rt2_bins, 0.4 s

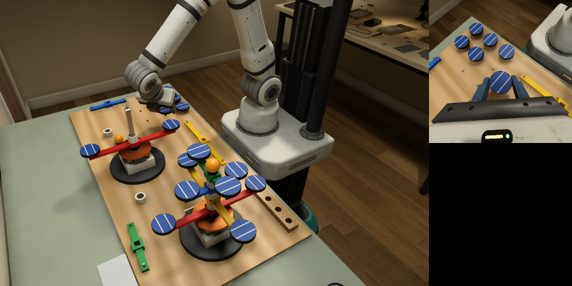R 393 -74 925, -41 -42 -81, -71 70 0, 48. Camera 708 792 1508, -39 -67 -63, -87 50 0

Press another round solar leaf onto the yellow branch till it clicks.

0 130 135 127 128 128 128 167
